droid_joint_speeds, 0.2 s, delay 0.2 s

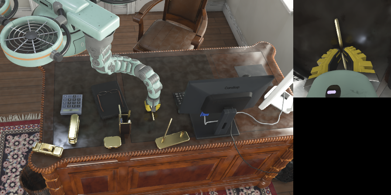R joints -11 2 -31 28 -64 -35 38, 506 132 20, 1 1 -100, -71 -70 -1, 7. Torso joints 625. Camera 1015 -814 1503, -31 53 -79, 80 59 8

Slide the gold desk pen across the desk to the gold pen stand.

[0.07, -0.01, 0.01, -0.03, 0.05, 0.03, 0.04, 0.92, 0.000]
